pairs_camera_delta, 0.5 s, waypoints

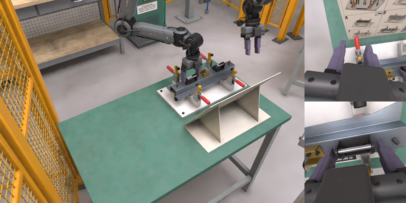R 204 -132 1349, 3 73 69, -85 38 -37, 85. L 483 -240 1224, 15 92 37, -97 21 -13, 38. Base. Camera 986, -2 -72 -69

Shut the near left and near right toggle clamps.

R: position x=-1 y=-32 z=-30 | L: position x=+0 y=+0 z=+0 | base forward=+0 left=+0 turn_left=+0.0
